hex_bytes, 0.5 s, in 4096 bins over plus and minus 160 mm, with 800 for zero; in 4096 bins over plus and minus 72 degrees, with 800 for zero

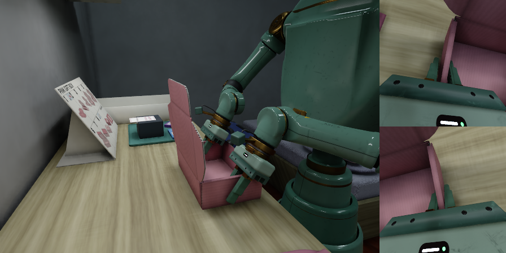R 30 329 705, -52 84 -15, -27 1 96, 9. L 94 328 474, -53 84 -15, -27 0 96, 21. Base. Camera 355, 0 30 95, 100 1 0

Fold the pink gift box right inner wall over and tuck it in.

8677E6789800800800F538787E963F8017AA802B57800800800
